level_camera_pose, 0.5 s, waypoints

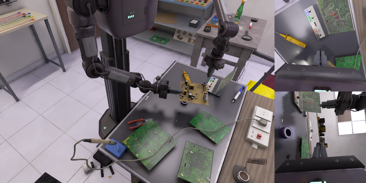R 252 713 731, 97 -2 -24, -2 -100 1, 2. L 448 676 850, 1 100 0, 44 0 -90, 3. Base. Camera 847, 0 70 72, 100 0 0
R563678433597498476498400501002 L612669462501600500544500410003 B500500500

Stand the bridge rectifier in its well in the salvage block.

R563678433597497476497400501000 L631690482500600500581500442004
